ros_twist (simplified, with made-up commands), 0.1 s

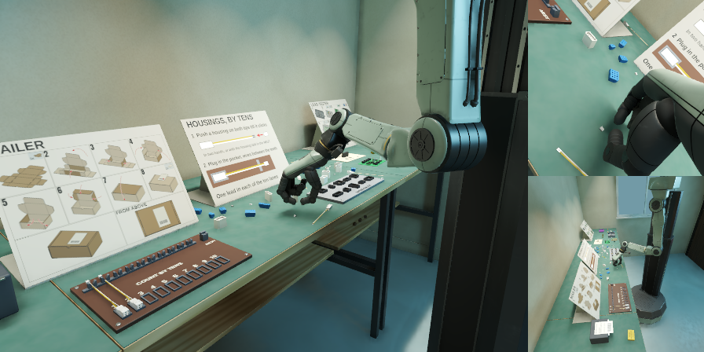R 259 -296 813, 0 1 -100, 93 -37 0, 1, tips 22 42 128, 24 71 131, 8 52 89, -14 49 80. Base. Camera 427 632 1157, -7 -96 -26, -100 8 -2

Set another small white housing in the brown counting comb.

twist: {linear: {x: -0.018, y: -0.014, z: 0.002}, angular: {x: 0.00, y: 0.00, z: -1.09}}
gripper: {position: 0.001}
thumb: {thumb_x: 0.000, thumb_y: 0.000, thumb_z: 0.000}
index: {index_x: 0.000, index_y: 0.000, index_z: 0.000}
middle: {middle_x: 0.000, middle_y: 0.000, middle_z: 0.000}
ring: {ring_x: 0.000, ring_y: 0.000, ring_z: 0.000}
cmd_vel: {linear: {x: 0.000, y: 0.000}, angular: {z: 0.00}}
